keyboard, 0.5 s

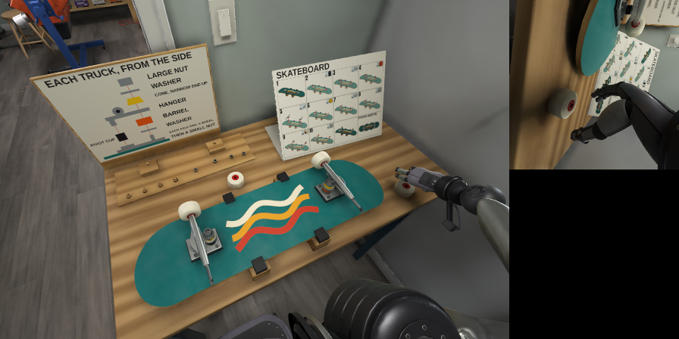R 476 566 404, 40 71 58, -82 0 57, 68, tips 13 -1 104, 20 79 105, 5 80 105, -8 34 55. Base. Head -25 52. Camera 635, 0 79 62, 100 0 0

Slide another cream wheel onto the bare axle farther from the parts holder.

> a1 f25 w1
